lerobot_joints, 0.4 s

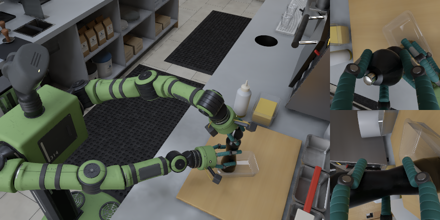R joints 82 -24 -87 27 -132 9 94, 688 290 112, 69 70 -19, 24 -47 -85, 61. L joints 111 17 -95 39 -110 96 40, 678 296 211, 33 43 -84, 44 -86 -27, 50. Torso joints 657. Camera 790 -414 966, -35 64 -69, 88 48 -1
{"right_j1.pos": 82.1, "right_j2.pos": -23.7, "right_j3.pos": -87.3, "right_j4.pos": 26.6, "right_j5.pos": -131.7, "right_j6.pos": 8.8, "right_j7.pos": 93.7, "right_grip.pos": 60, "left_j1.pos": 111.2, "left_j2.pos": 17.1, "left_j3.pos": -95.2, "left_j4.pos": 39.2, "left_j5.pos": -109.8, "left_j6.pos": 96.1, "left_j7.pos": 39.6, "left_grip.pos": 49, "t1.pos": 656.7}

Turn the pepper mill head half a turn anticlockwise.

{"right_j1.pos": 82.4, "right_j2.pos": -23.4, "right_j3.pos": -87.3, "right_j4.pos": 27.5, "right_j5.pos": -131.5, "right_j6.pos": 9.7, "right_j7.pos": 93.9, "right_grip.pos": 82, "left_j1.pos": 111.3, "left_j2.pos": 17.2, "left_j3.pos": -95.2, "left_j4.pos": 39.6, "left_j5.pos": -109.7, "left_j6.pos": 96.3, "left_j7.pos": 39.8, "left_grip.pos": 77, "t1.pos": 656.7}
